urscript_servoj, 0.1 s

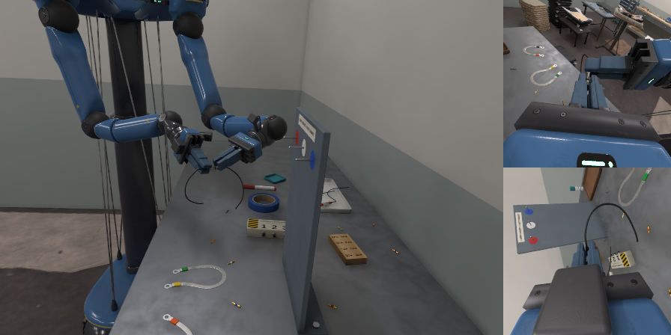R joints -41 12 93 -37 -46 118, 607 107 217, 91 20 -37, -32 -27 -91, 9. L joints 17 22 78 70 -97 107, 600 154 220, 22 -91 -36, -95 -28 13, 9. Torso joints 785. Base. Camera 1400 -149 520, -84 42 -34, 44 90 5
servoj([-0.7080, 0.2086, 1.6312, -0.6455, -0.8081, 2.0531]) # right
rq_move(231) # right
servoj([0.2912, 0.3923, 1.3648, 1.2189, -1.6852, 1.8629]) # left
rq_move(231) # left
set_torso([0.785])
set_base([0.000, 0.000, 0.0000])

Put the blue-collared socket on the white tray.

servoj([-0.7106, 0.2871, 1.6333, -0.5064, -1.0368, 1.9290]) # right
rq_move(255) # right
servoj([0.2849, 0.3931, 1.3582, 1.2289, -1.6754, 1.8589]) # left
rq_move(255) # left
set_base([0.000, 0.000, 0.0001])
